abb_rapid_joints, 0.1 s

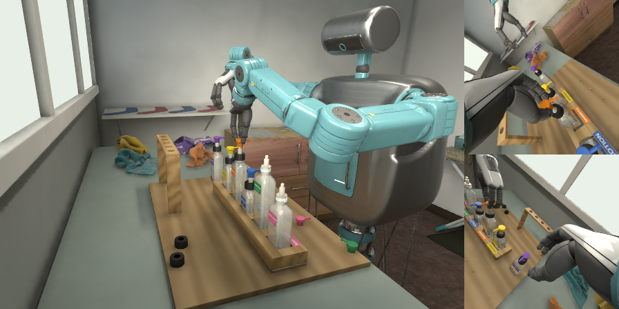R joints 127 90 -86 120 107 -79 20, 391 -342 313, -6 19 -98, 95 32 0, 44, tips 15 17 124, 24 77 125, 6 76 126. L joints 92 13 -65 92 94 -78 -12, 436 -65 246, -2 -1 -100, 0 100 -1, 18, tips 16 -28 124, 23 -61 125, 6 -63 124. Torso joints 299. Base. Camera 749 745 447, -32 -90 -28, -94 33 2
T_ROB_R: MoveAbsJ [126.5,89.6,-86.5,119.8,107.0,-79.1,20.0], vmax, fine, tool0;
T_ROB_R: g_MoveTo 44.1;
T_ROB_R: Set_thumb [15.0,17.3,124.5];
T_ROB_R: Set_index [23.6,76.8,125.5];
T_ROB_R: Set_middle [5.9,76.1,125.7];
T_ROB_L: MoveAbsJ [91.9,12.8,-64.9,92.0,93.6,-77.6,-11.9], vmax, fine, tool0;
T_ROB_L: g_MoveTo 18.4;
T_ROB_L: Set_thumb [15.6,-28.4,124.1];
T_ROB_L: Set_index [23.5,-60.8,125.4];
T_ROB_L: Set_middle [6.0,-62.7,124.5];
Set_torso [298.6];
Set_base [0.0,0.0,0.0];

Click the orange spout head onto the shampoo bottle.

T_ROB_R: MoveAbsJ [126.5,89.5,-86.5,119.8,107.0,-79.0,19.9], vmax, fine, tool0;
T_ROB_R: g_MoveTo 44.0;
T_ROB_R: Set_thumb [14.6,17.6,124.2];
T_ROB_R: Set_middle [5.9,75.7,125.7];
T_ROB_L: MoveAbsJ [91.2,13.0,-65.2,92.2,93.1,-77.2,-12.1], vmax, fine, tool0;
T_ROB_L: g_MoveTo 3.8;
T_ROB_L: Set_thumb [17.2,-41.2,120.4];
T_ROB_L: Set_index [22.3,-53.6,123.1];
T_ROB_L: Set_middle [6.5,-57.9,122.7];
Set_base [0.0,0.1,0.0];
